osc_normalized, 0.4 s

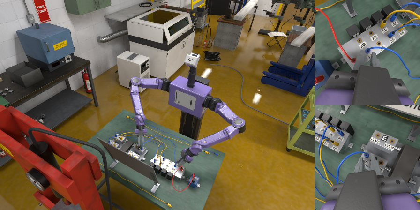R 608 -120 947, 49 40 -78, 64 -77 0, 23. L 581 213 924, 48 -40 -78, -66 -75 -1, 23. Base. Camera 1423 556 2244, -64 -42 -64, -56 83 2

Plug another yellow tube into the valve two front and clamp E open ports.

[-0.179, -0.223, 0.353, -0.352, 0.159, 0.171, 0.52, -0.141, 0.099, 0.301, 0.328, 0.163, -0.135, 0.52, 0.000, 0.000, 0.000]
